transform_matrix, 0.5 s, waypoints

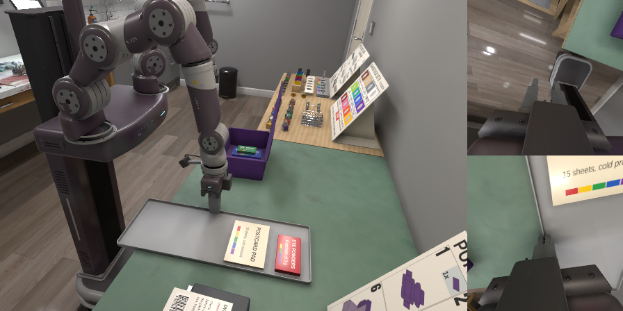R 410 -196 18, 3 0 -100, -1 -100 0, 3. L 232 365 125, 0 0 -100, 8 -100 0, 28. Base. Camera 563 -820 574, -15 85 -51, 98 20 5
right matrix: 1.000 -0.007 0.029 0.410 -0.007 -1.000 -0.004 -0.196 0.029 0.004 -1.000 0.018; gripper: 0.003
left matrix: 0.997 0.081 -0.001 0.232 0.081 -0.997 -0.004 0.365 -0.001 0.004 -1.000 0.125; gripper: 0.028
base: 0.000 0.000 0.000

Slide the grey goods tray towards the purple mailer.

right matrix: 1.000 -0.007 0.012 0.384 -0.007 -1.000 -0.006 -0.195 0.012 0.006 -1.000 0.018; gripper: 0.024
left matrix: 0.997 0.083 0.002 0.232 0.083 -0.997 -0.002 0.366 0.002 0.002 -1.000 0.125
